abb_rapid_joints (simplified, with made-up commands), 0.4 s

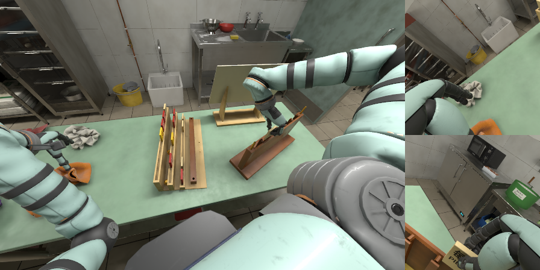R joints 114 98 -126 118 -121 130 -18, 278 -458 224, 0 -23 -97, -99 -13 3, 3, tips 13 30 104, 20 46 106, 5 47 105. L joints 43 -10 15 122 55 -159 59, 484 199 238, 0 0 -100, -100 0 0, 81, tips 13 10 103, 18 -89 104, 3 -90 105. Torso joints 280. Base. Head -29 46. Camera 108 -40 604, 55 -33 -77, -48 -88 4
T_ROB_R: MoveAbsJ [113.9,97.8,-126.0,118.0,-121.3,130.0,-17.5], v10, fine, tool0;
T_ROB_R: g_MoveTo 3.2;
T_ROB_R: Set_thumb [13.1,30.5,104.3];
T_ROB_R: Set_index [19.9,45.9,105.8];
T_ROB_R: Set_middle [4.8,46.6,105.3];
T_ROB_L: MoveAbsJ [43.0,-9.7,15.2,121.8,54.8,-159.5,58.9], v10, fine, tool0;
T_ROB_L: g_MoveTo 80.6;
T_ROB_L: Set_thumb [12.7,10.3,103.3];
T_ROB_L: Set_index [17.8,-89.0,104.3];
T_ROB_L: Set_middle [3.4,-89.5,105.2];
Set_torso [280.3];
Set_base [0.0,0.0,0.0];
Set_head [-28.6,45.8];

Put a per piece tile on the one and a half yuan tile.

T_ROB_R: MoveAbsJ [110.0,97.2,-124.9,117.9,-119.0,124.4,-13.0], v50, fine, tool0;
T_ROB_R: g_MoveTo 0.0;
T_ROB_R: Set_thumb [15.5,43.5,99.5];
T_ROB_R: Set_index [18.3,38.7,103.0];
T_ROB_R: Set_middle [4.5,40.6,102.3];
Set_base [0.2,0.2,0.0];
